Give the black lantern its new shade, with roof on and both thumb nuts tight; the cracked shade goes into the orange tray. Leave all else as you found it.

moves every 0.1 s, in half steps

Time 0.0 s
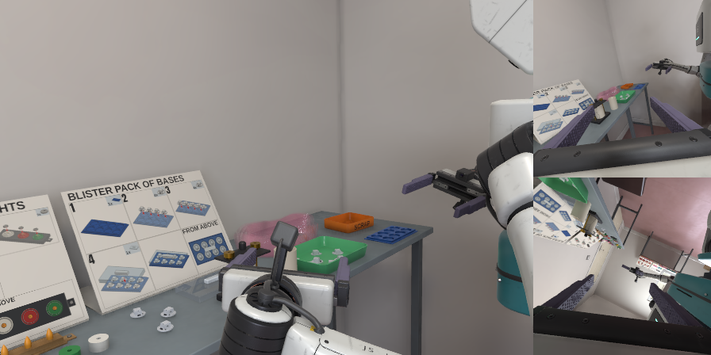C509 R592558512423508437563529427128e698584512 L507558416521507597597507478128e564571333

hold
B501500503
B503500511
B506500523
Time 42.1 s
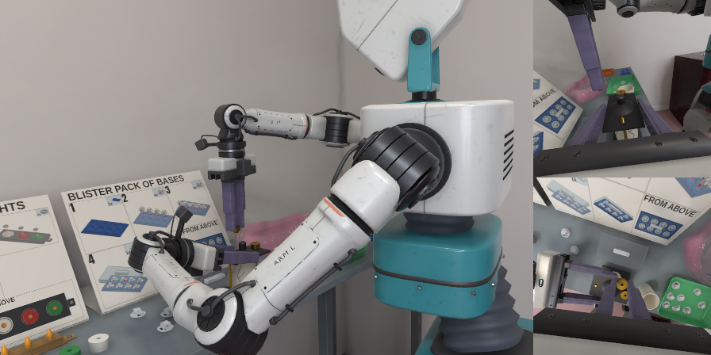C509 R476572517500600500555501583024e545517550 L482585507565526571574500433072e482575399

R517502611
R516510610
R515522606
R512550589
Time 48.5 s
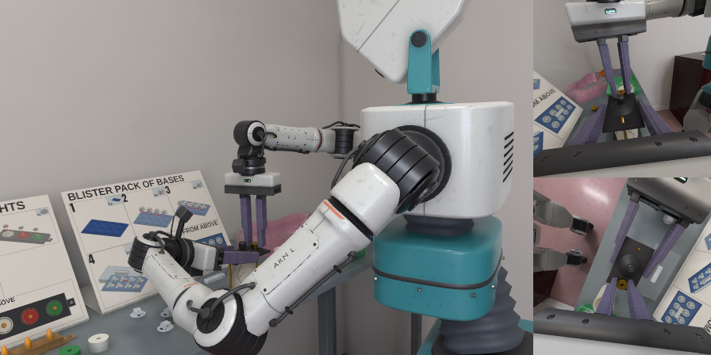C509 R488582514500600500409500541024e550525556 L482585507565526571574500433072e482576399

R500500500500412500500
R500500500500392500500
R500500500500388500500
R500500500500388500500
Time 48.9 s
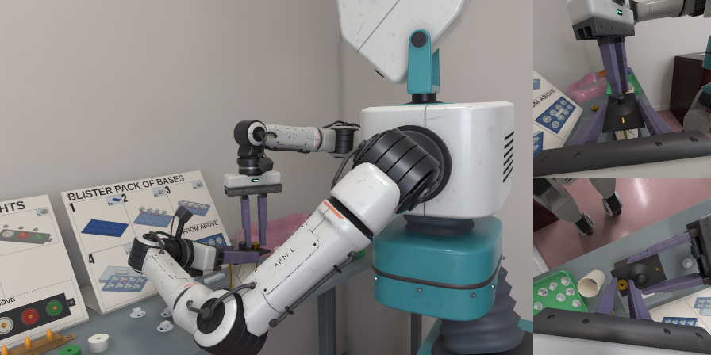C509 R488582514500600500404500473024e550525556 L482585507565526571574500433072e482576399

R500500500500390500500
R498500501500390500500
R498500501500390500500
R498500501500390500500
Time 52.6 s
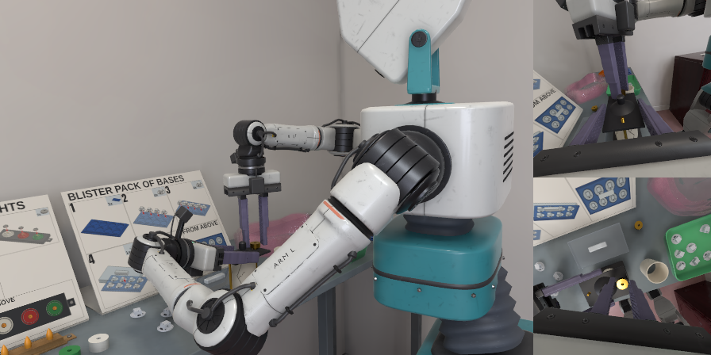C509 R488582514500600500597500524033e550524556 L482585507565526571574500433072e482576399

R501500502500606500500
R500500500500606500500
R500500500500608500500
R500500500500608500500
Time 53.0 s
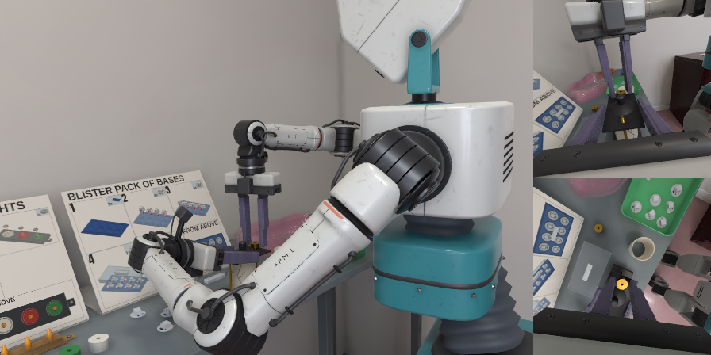C509 R488582514500600500584500446033e550524556 L482585507565526571574500433072e482576399

R500500500500606500500
R500500500500606500500
R500500500500608500500
R500500500500608500500
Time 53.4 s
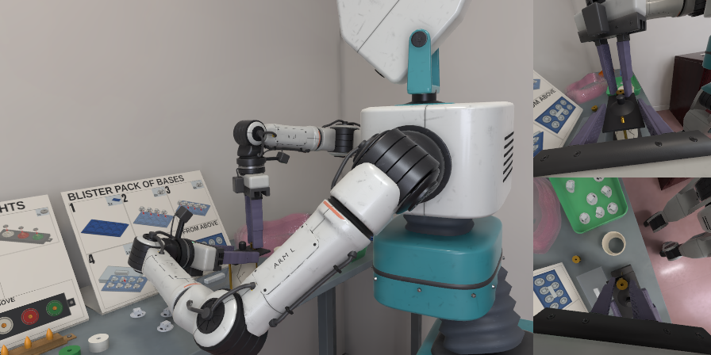C509 R488582514500600500520500402033e550524556 L482585507565526571574500433072e482576399

R500500500500608500500
R500500500500606500500
R500500500500606500500
R500500500500608500500
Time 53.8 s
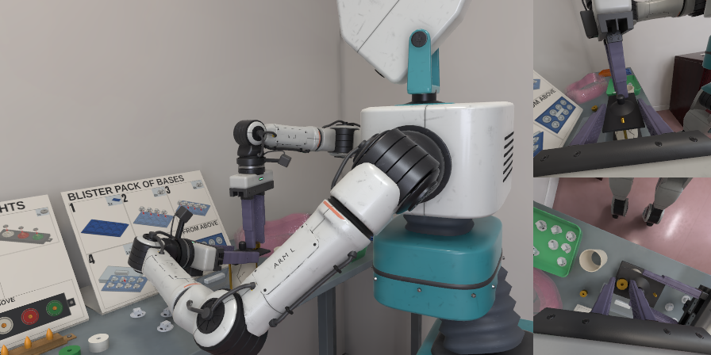C509 R488582514500600500443500418033e550524556 L482585507565526571574500433072e482576399

R500500500500608500500
R500502500500606500500
R500502500502606499500
R500500500502608499500
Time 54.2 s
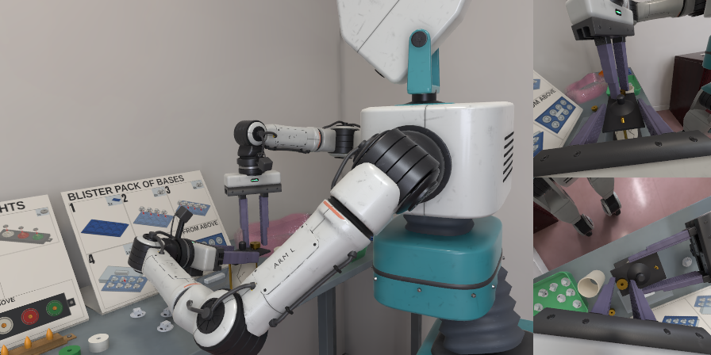C509 R488582514500600500401500484033e550525556 L482585507565526571574500433072e482576399

R500500500500600500500
R500500500500562500500
R500500500500522500500
hold
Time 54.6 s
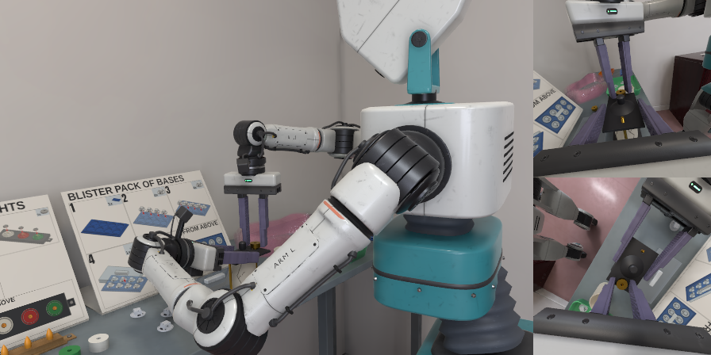C509 R488582514500600500405500532033e550525556 L482585507565526571574500433072e482576399

R500500500500500500477
hold
hold
hold
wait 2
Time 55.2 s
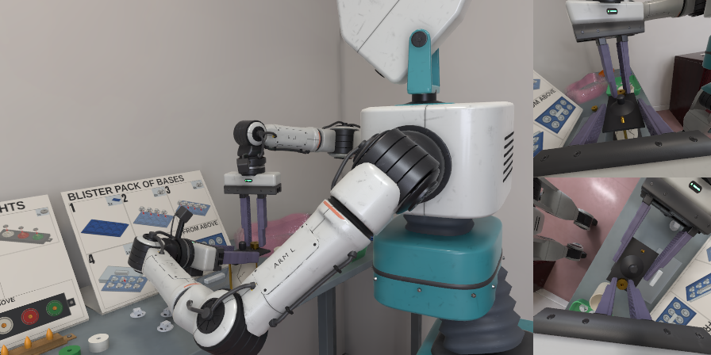C509 R488582514500600500405500532024e550525556 L482585507565526571574500433072e482576399

R498500501500492500500
R500500500500454500500
R500500500500412500500
R500500500500394500500
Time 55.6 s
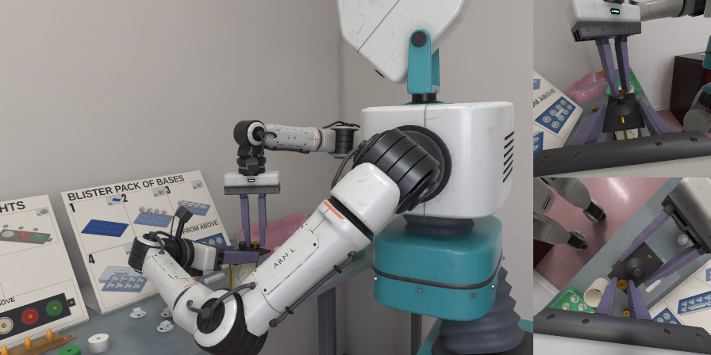C509 R488582514500600500400500509024e550525556 L482585507565526571574500433072e482576399

R500500500500390500500
R500500500500390500500
R498500501500390500500
R498500501500390500500
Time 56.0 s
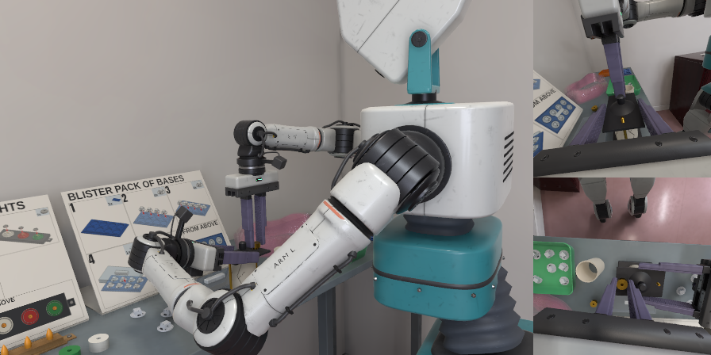C509 R488582514500600500426500433024e550524556 L482585507565526571574500433072e482576399

R500500500500390500500
R500500500500390500500
R500500500500388500500
R500500500500388500500
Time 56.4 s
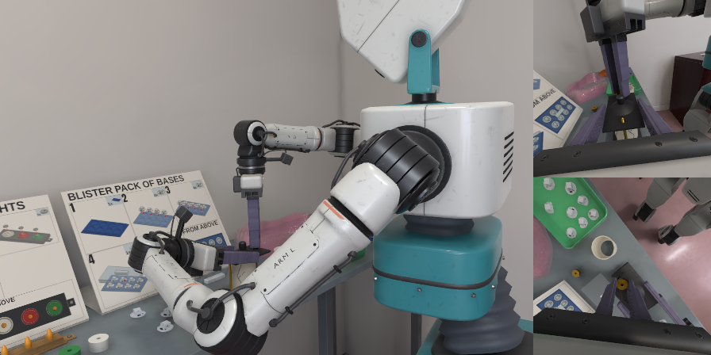C509 R488582514500600500510500400024e550524556 L482585507565526571574500433072e482576399

R500500500500390500500
R500500500500390500500
R500500500500390500500
R500500500500390500500
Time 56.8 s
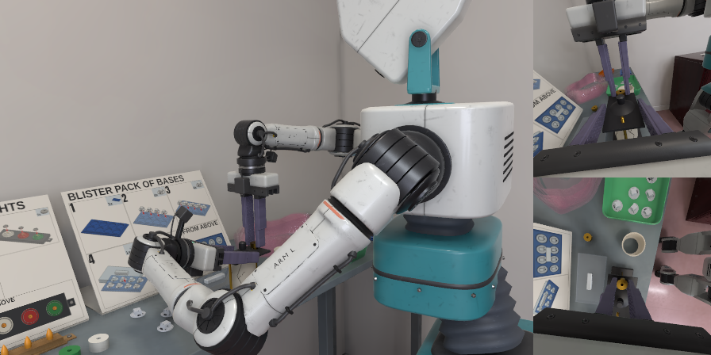C509 R488582514500600500573500432024e550524556 L482585507565526571574500433072e482576399

R500500500500390500500
R500500500500390500500
R500500500500390500500
R500500500500388500500
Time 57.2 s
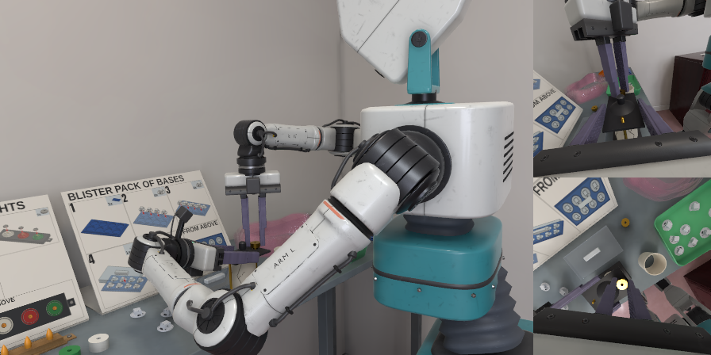C509 R488582514500600500598500518024e550524556 L482585507565526571574500433072e482576399

R500500500500388500500
R500500500500390500500
R500500500500390500500
R500500500500390500500
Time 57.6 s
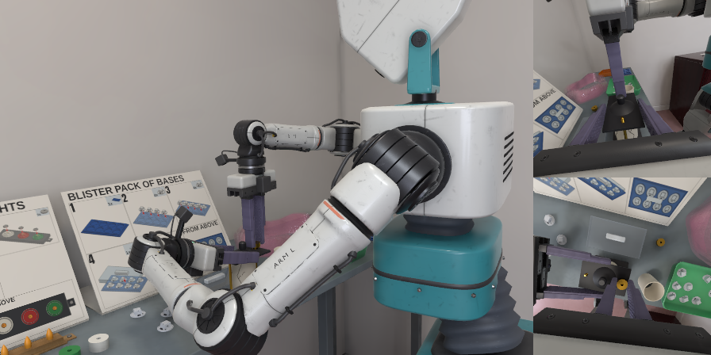C509 R488582514500600500553500585024e550523556 L482585507565526571574500433072e482576399

R500500500500390500500
R500500500500390500500
R500500500500396500510
R500500500500434500509
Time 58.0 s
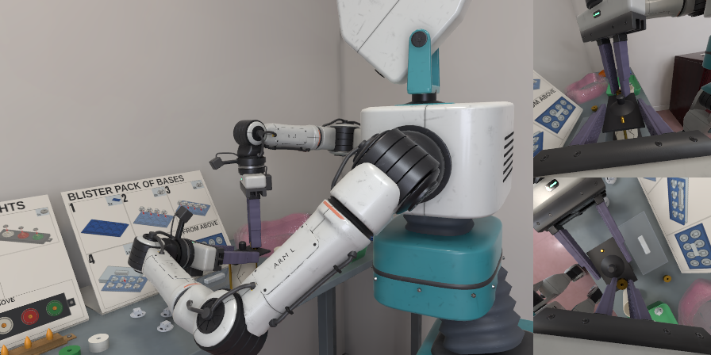C509 R488582514500600500475500597024e550523556 L482585507565526571574500433072e482576399

hold
hold
hold
hold
hold
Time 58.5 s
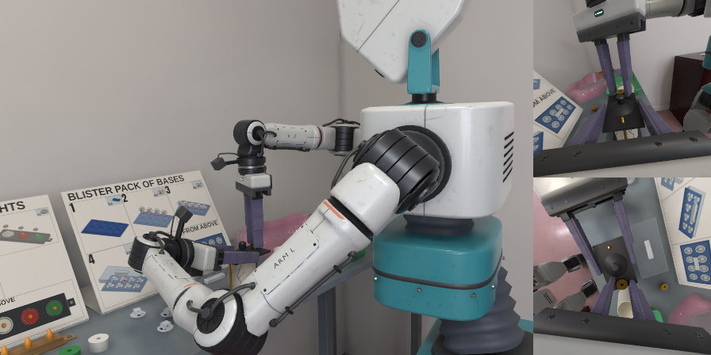C509 R488582514500600500465500594033e550523556 L482585507565526571574500433072e482576399

hold
R500500500500544500500
R500500500500588500500
R500500500500606500500
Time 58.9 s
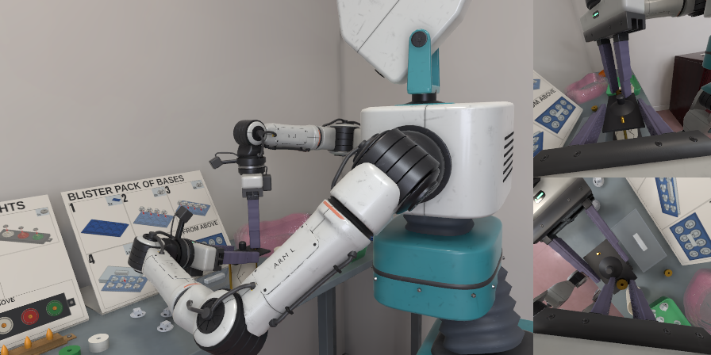C509 R488582514500600500507500600033e550523556 L482585507565526571574500433072e482576399

R500500500500608500500
R500500500500608500500
R500500500500606500500
R500500500500606500500
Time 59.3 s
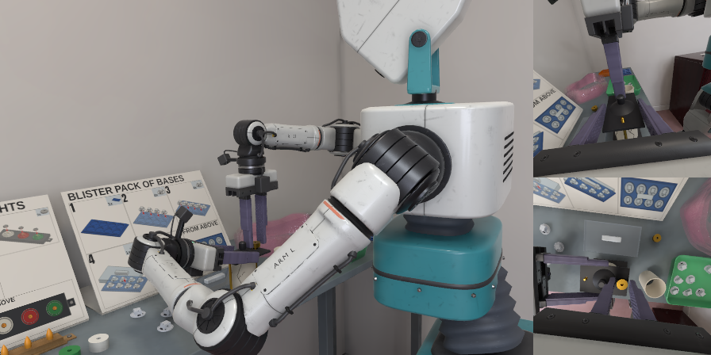C509 R488582514500600500577500564033e550523556 L482585507565526571574500433072e482576399

R500500500500608500500
R500500500500608500500
R500500500500606500500
R500500500500606500500
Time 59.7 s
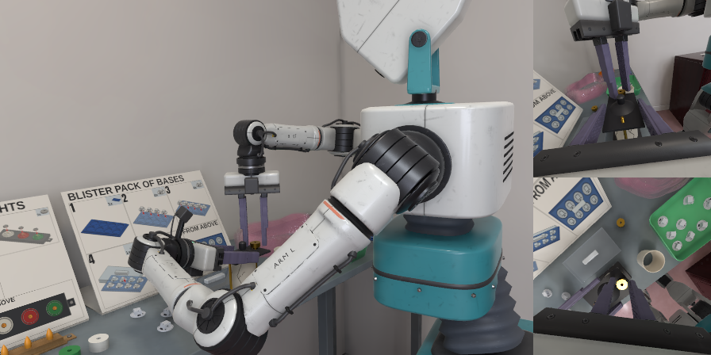C509 R488582514500600500599500489033e550524556 L482585507565526571574500433072e482576399

R500500500500608500500
R500500500500608500500
R500500500501606502500
R500500500501606502500
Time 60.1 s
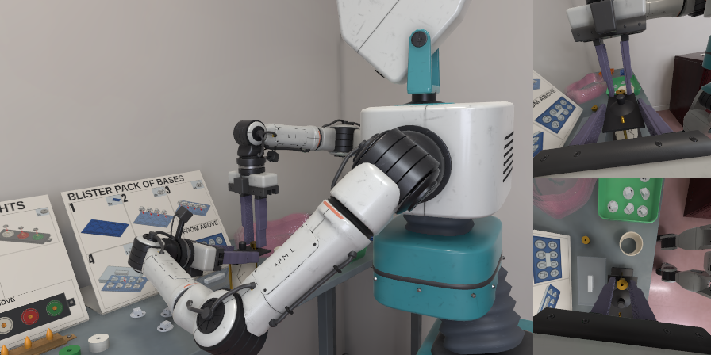C509 R488582514500600500561500421033e550524556 L482585507565526571574500433072e482576399

R500500500500608500500
R500500500500608500500
R499500498500606500500
R499500498500606500500
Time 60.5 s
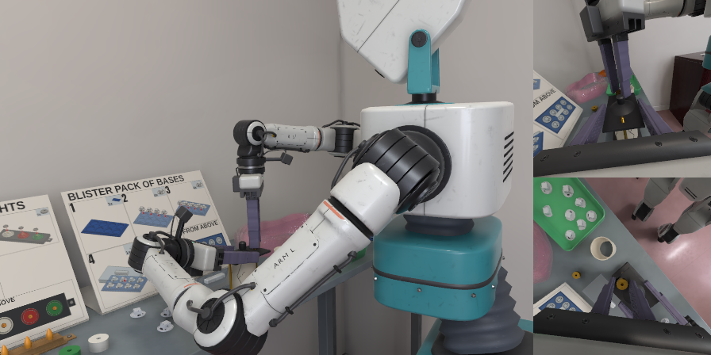C509 R488582514500600500485500401033e550524556 L482585507565526571574500433072e482576399

R500500500500608500500
R500500500500608500500
R500500500500608500500
R500500500500606500500
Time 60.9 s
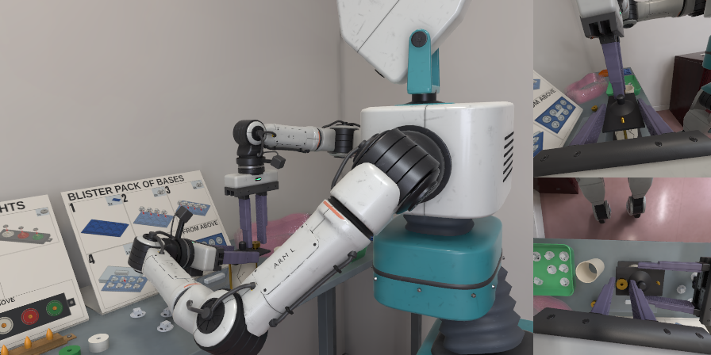C509 R488582514500600500424500435033e550524556 L482585507565526571574500433072e482576399

R501500502500606500500
R501500502500608500500
R500500500500600500500
R500500500500562500500
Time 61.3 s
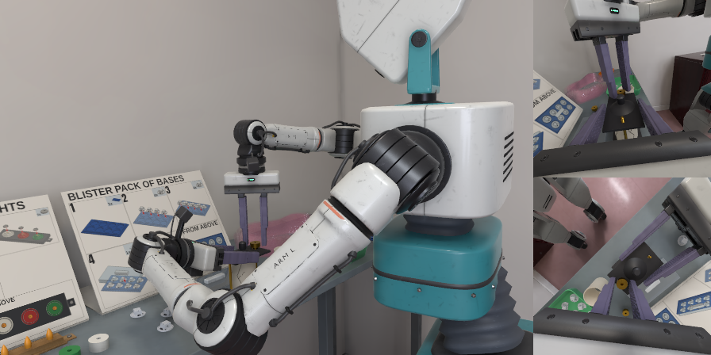C509 R488582514500600500401500513033e550525556 L482585507565526571574500433072e482576399

R500500500500522500500
hold
R500500500500500500477
hold
hold
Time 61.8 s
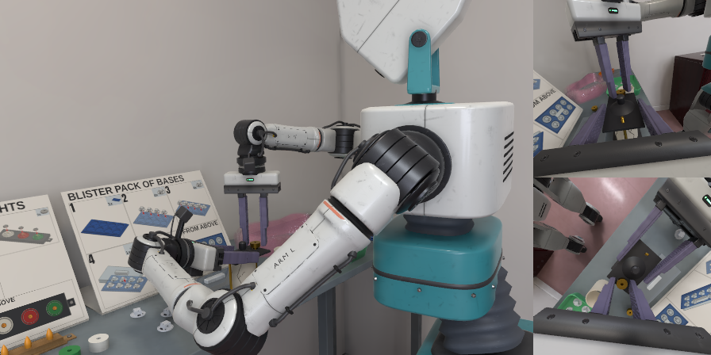C509 R488582514500600500402500517033e550525556 L482585507565526571574500433072e482576399

hold
hold
hold
R500500500500492500500
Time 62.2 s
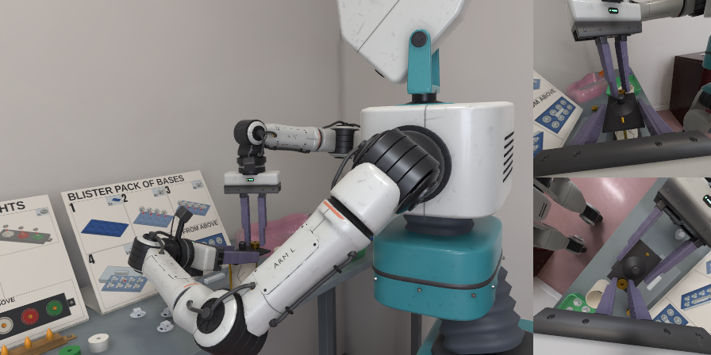C509 R488582514500600500401500517024e550525556 L482585507565526571574500433072e482576399

R499500498500454500500
R499500498500414500500
R500500500500394500500
R500500500500392500500
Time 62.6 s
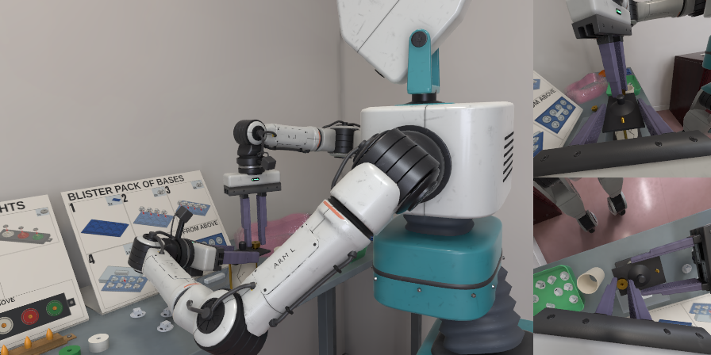C509 R488582514500600500411500455024e550525556 L482585507565526571574500433072e482576399

R500500500500392500500
R500500500500392500500
R500500500500390500500
R500500500500390500500
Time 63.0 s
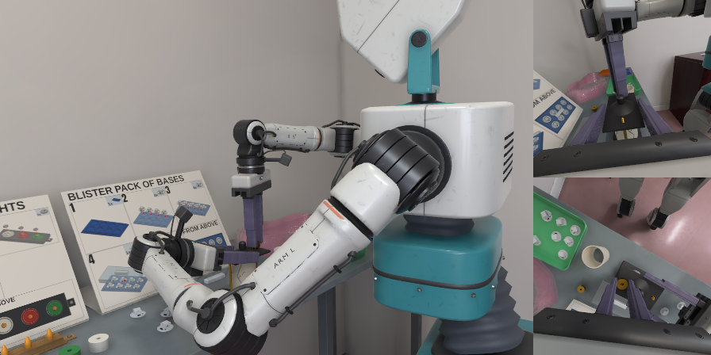C509 R488582514500600500472500404024e550524556 L482585507565526571574500433072e482576399

R500500500500392500500
R500500500500392500500
R500500500500392500500
R500500500500392500500
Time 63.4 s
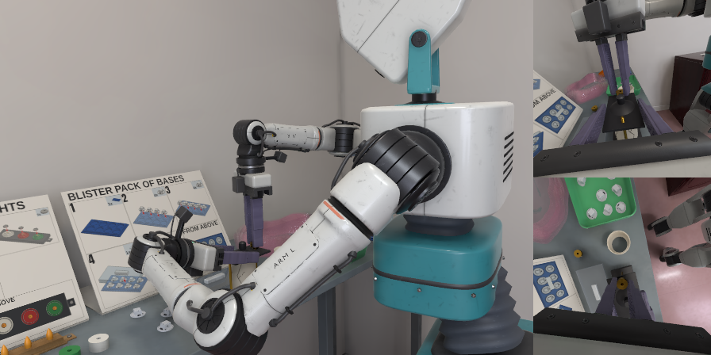C509 R488581514500600500550500413024e550524556 L482585507565526571574500433072e482576399

R500500500500390500500
R500500500500390500500
R500500500500392500500
R500500500500392500500
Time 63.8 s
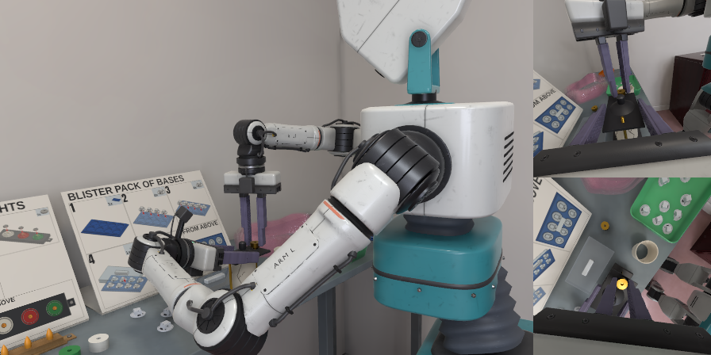C509 R488581514500600500597500478024e550524556 L482585507565526571574500433072e482576399

R500500500500392500500
R500500500500392500500
R500500500500390500500
R500500500500390500500
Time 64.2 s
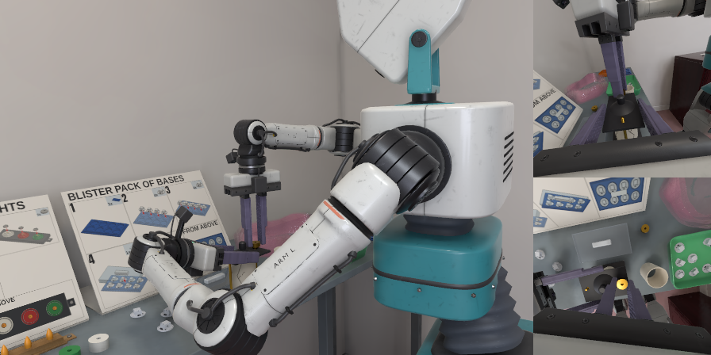C509 R488581514500600500583500556024e550523556 L482585507565526571574500433072e482576399

R500500500500392500500
R498500501500392500500
R498500501500392500500
R500500500500392500500
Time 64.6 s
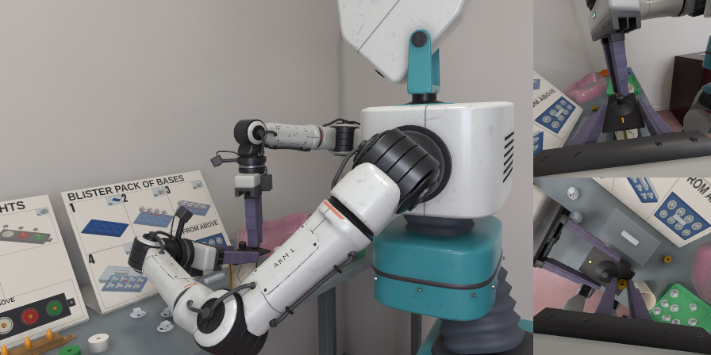C509 R488581514500600500517500599024e550523556 L482585507565526571574500433072e482576399

R500500500500390500500
R500500500500398500510
R500500500500436500509
hold
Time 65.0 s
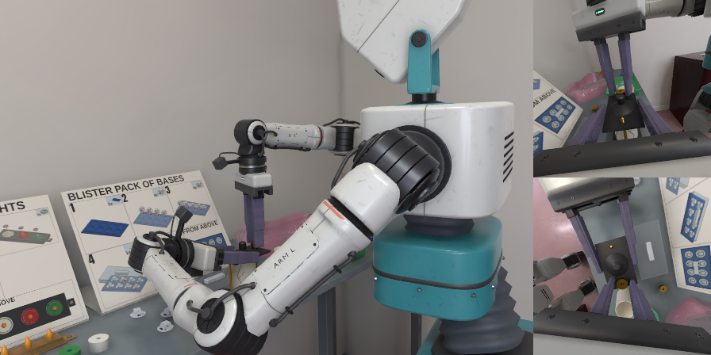C509 R488581514500600500460500592034e550523556 L482585507565526571574500433072e482576399

hold
hold
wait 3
R500500500500544500500
R500500500500590500500
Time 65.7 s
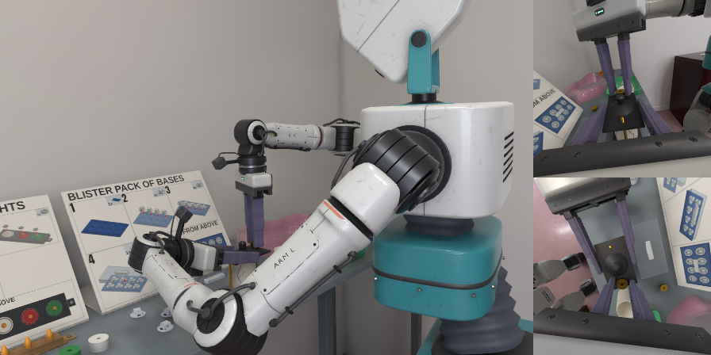C509 R488581514500600500471500596033e550523556 L482585507565526571574500433072e482576399

R500500500500606500500
R500500500500608500500
R500500500500608500500
R500500500500608500500
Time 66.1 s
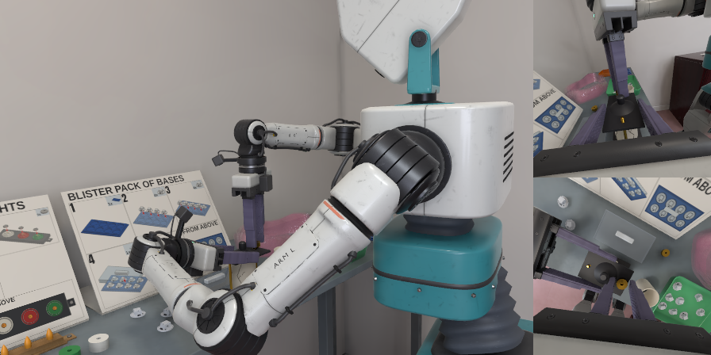C509 R488581514500600500549500587033e550523556 L482585507565526571574500433072e482576399

R500500500500608500500
R500500500500608500500
R500500500498608501500
R498500501498608501500
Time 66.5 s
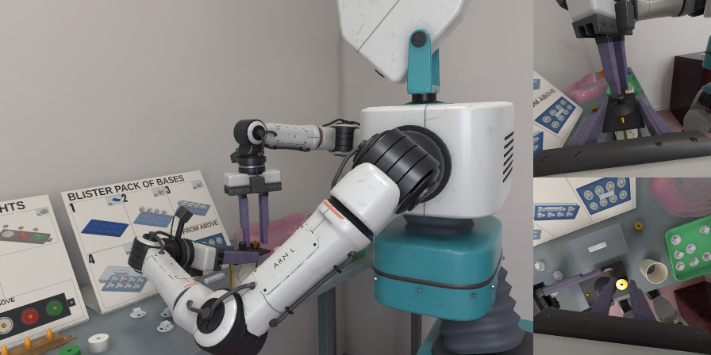C509 R488581514500600500594500534033e550523556 L482585507565526571574500433072e482576399

R498500501500608500500
R499500498500608500500
R499500498500608500500
R500500500500608500500
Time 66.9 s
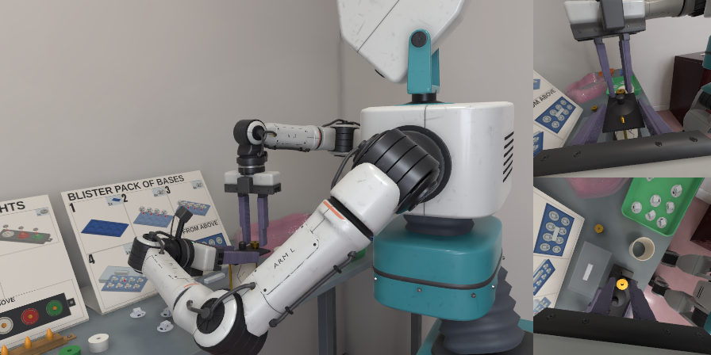C509 R488581514500600500584500446033e550524556 L482585507565526571574500433072e482576399

R500500500500608500500
R500500500500608500500
R500500500500608500500
R500500500500608500500
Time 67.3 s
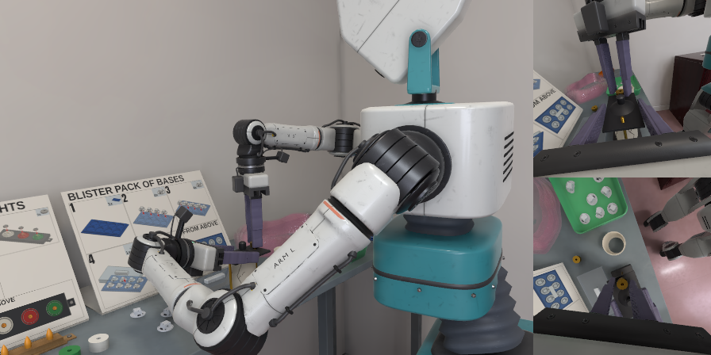C509 R488581514500600500529500404033e550524556 L482585507565526571574500433072e482576399

R500500500500608500500
R500500500500608500500
R500500500500608500500
R502500499500608500500
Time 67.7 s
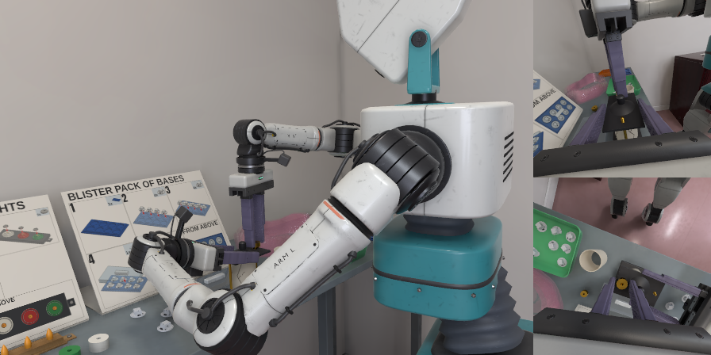C509 R488581514500600500442500419033e550524556 L482585507565526571574500433072e482576399

R503500501500608500500
R501500502500608500500
R500502500502608499500
R500502500502600499500
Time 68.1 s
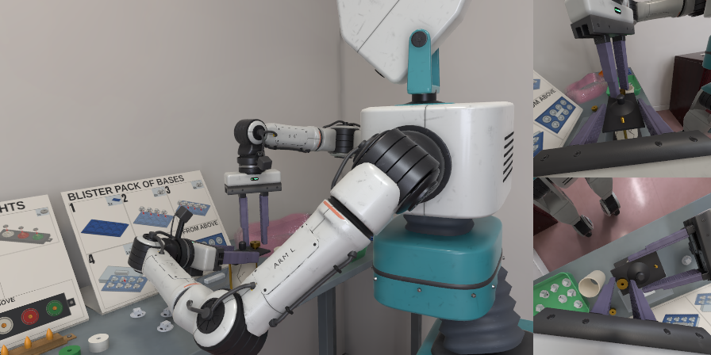C509 R488581514500600500401500486033e550525556 L482585507565526571574500433072e482576399

R500500500500562500500
R500500500500522500500
hold
R500500500500500500477
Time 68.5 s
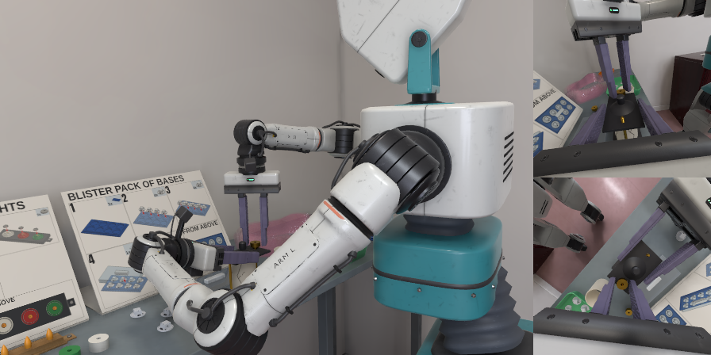C509 R488581514500600500401500514033e550525556 L482585507565526571574500433072e482576399

hold
hold
hold
hold
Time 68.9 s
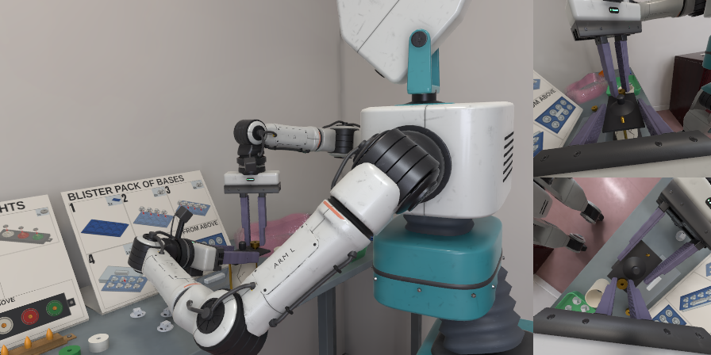C509 R488581514500600500401500514024e550525556 L482585507565526571574500433072e482576399

hold
R500500500500492500500
R500500500500454500500
R500500500500414500500
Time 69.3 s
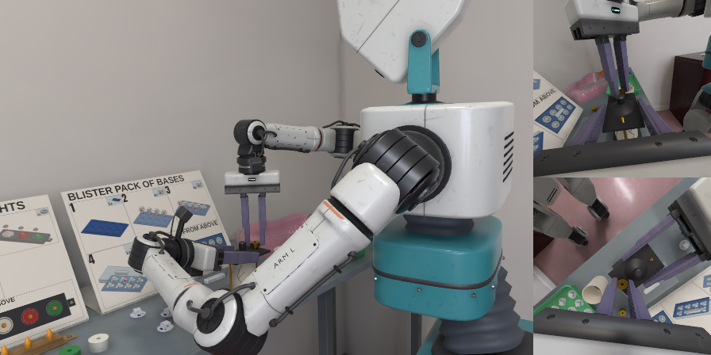C509 R488581514500600500400500491024e550525556 L482585507565526571574500433072e482576399

R500500500500396500500
R500500500500394500500
R500500500500392500500
R502500499500392500500
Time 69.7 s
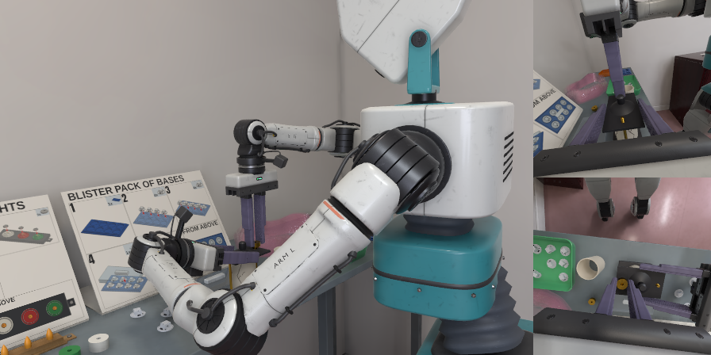C509 R488581514500600500437500422024e550524556 L482585507565526571574500433072e482576399

R502500499500392500500
R502500499500392500500
R500500500500392500500
R500500500500392500500
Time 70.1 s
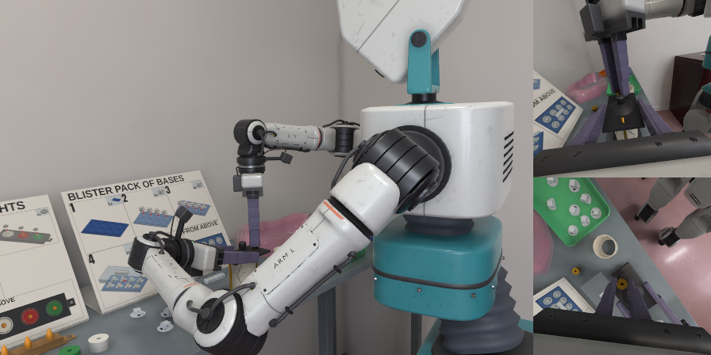C509 R488581514500600500513500401024e550524556 L482585507565526571574500433072e482576399

R500500500500392500500
R501500502500392500500
R501500502500392500500
R501500502502392499500
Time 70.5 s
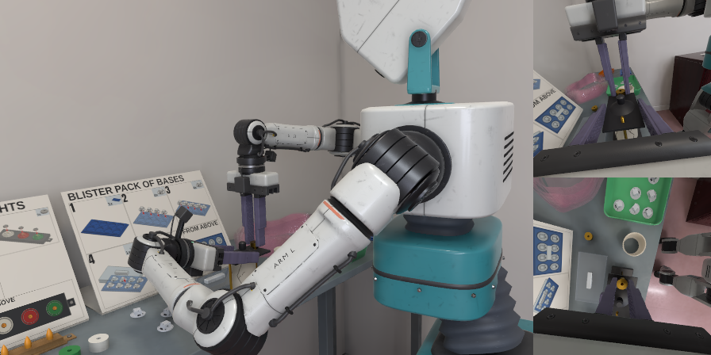C509 R488581514500600500581500442024e550524556 L482585507565526571574500433072e482576399

R501500502502392499500
R501500502500392500500
R501500502500392500500
R501500502500390500500
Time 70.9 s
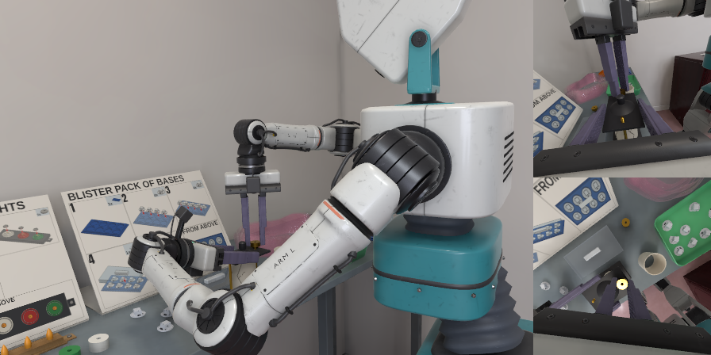C509 R488581514500600500598500519024e550524556 L482585507565526571574500433072e482576399

R501500502500390500500
R501500502500392500500
R498500501500394500500
R498500501500392500500
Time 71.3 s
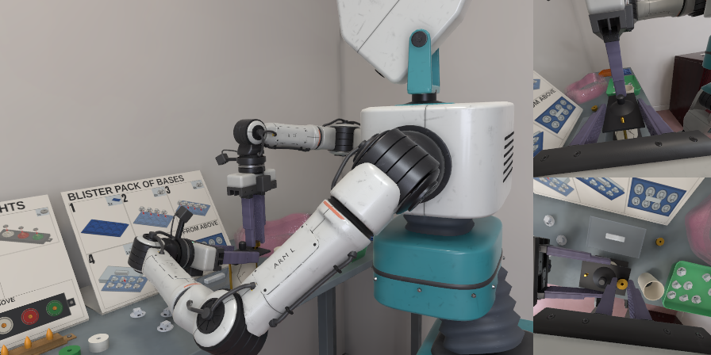C509 R488581514500600500554500584024e550523556 L482585507565526571574500433072e482576399

R498500501500392500500
R500500500501392502500
R500500500501392502500
R498500501500398500510
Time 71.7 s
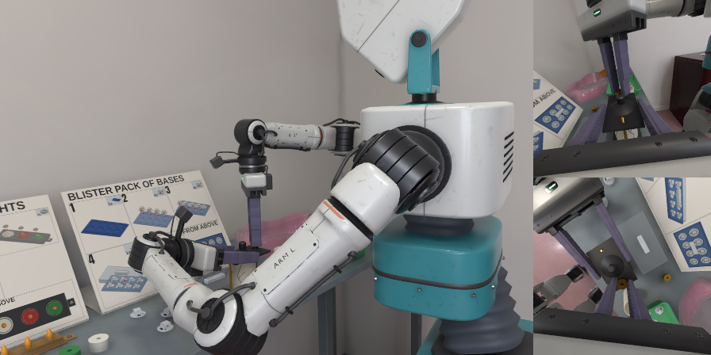C509 R488581514500600500476500597024e550523556 L482585507565526571574500433072e482576399

R498500501500436500509
hold
hold
R500500500500500500500
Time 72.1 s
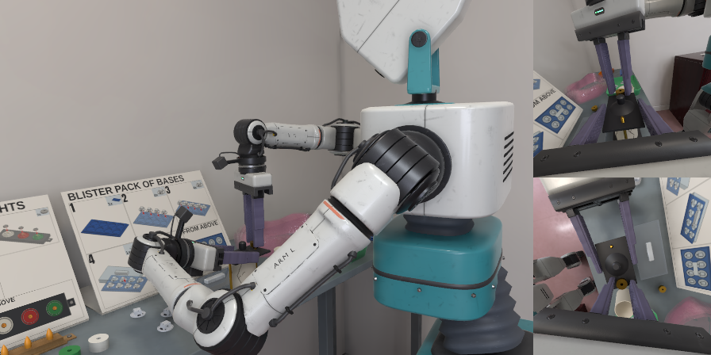C509 R488581514500600500459500591033e550523556 L482585507565526571574500433072e482576399

hold
hold
hold
R500500500500546500500
R500500500500592500500
